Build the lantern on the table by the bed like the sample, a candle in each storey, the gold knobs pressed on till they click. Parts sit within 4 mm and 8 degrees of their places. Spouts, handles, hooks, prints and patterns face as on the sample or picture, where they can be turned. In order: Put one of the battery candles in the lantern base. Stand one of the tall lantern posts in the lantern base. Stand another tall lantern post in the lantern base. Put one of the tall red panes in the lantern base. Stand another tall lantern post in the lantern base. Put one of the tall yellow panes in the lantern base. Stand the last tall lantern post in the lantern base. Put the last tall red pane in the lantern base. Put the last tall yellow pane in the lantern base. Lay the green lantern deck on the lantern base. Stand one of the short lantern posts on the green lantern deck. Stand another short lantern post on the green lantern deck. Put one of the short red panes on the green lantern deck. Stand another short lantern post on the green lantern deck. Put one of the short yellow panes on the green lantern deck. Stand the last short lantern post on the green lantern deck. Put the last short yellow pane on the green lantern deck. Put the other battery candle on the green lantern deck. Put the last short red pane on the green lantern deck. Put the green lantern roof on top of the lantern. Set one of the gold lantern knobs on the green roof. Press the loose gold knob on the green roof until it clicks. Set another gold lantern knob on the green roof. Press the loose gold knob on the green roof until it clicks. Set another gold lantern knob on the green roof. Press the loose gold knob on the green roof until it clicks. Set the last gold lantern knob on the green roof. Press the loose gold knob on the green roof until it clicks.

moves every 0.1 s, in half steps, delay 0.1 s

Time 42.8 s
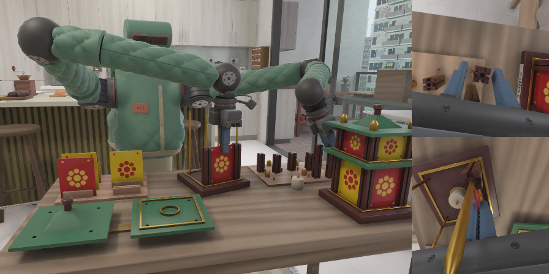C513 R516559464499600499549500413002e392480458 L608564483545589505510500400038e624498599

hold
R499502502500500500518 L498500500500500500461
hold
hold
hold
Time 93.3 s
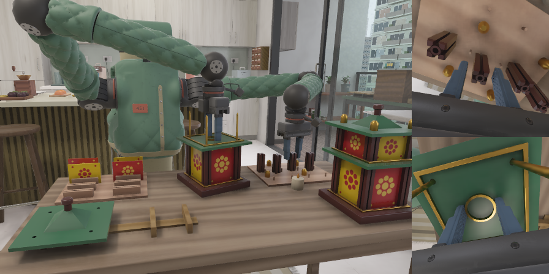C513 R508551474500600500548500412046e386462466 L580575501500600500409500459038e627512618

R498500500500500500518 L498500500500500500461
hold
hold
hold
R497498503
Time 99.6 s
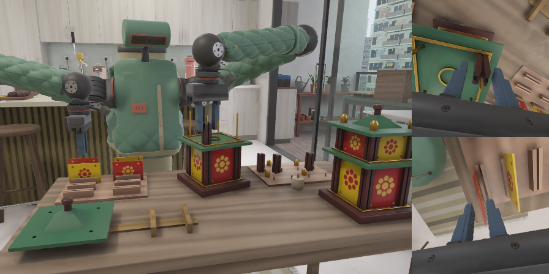C513 R402566482500600500516500401020e280485497 L503540456499600501412500452038e593471544

L503460503
L510440508e494480510
L520432515e502476522
L548440533e521488542
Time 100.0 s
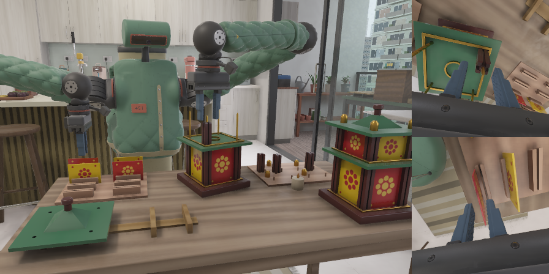C513 R402566482500600500516500401020e280485497 L505529457499600501412500452038e594467548

L574458549500502500500e541504562
L592482559e552520573
L596500562500502500500e555530579
L596512562e553536579
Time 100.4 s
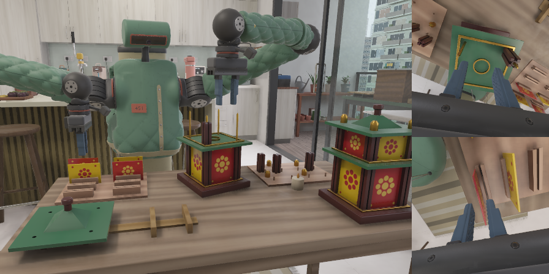C513 R402566482500600500516500401020e280485497 L522524468499600500412499453038e605470565

L594516561500502500500e549540578
L594520563e548544581
L594524561500502498500e543548580
L587536558e537550573
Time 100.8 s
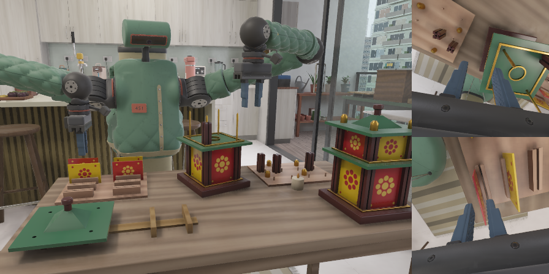C513 R402566482500600500516500401020e280485497 L542527480499600500411499454038e616480583

L587550556502502500500e535558572
L575564551e529556565
L567578545e526558560
L552590534500502498500e520552545
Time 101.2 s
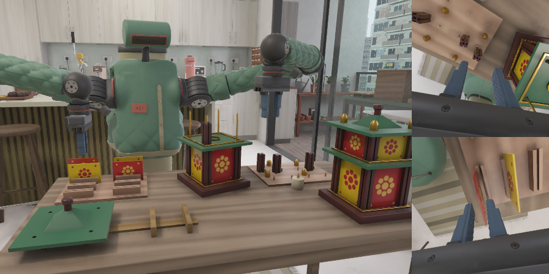C513 R403566482500600500516500401020e280485497 L559540491499600501411499455038e623493600

L537596525e514544530
L523600519e508534515
L513590511
L505568505
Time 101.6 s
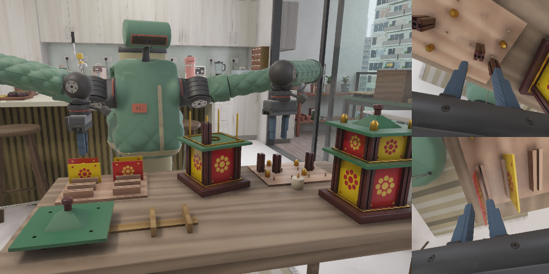C513 R403566482500600500516500401020e280485497 L565560495500600500410500456038e625502606

L500542502
L499522502
hold
hold
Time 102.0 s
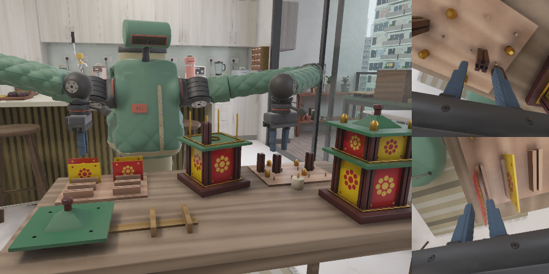C513 R403566482500600500516500401020e280485497 L565566495500600500410500455038e626504606

hold
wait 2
L494498500
hold
hold
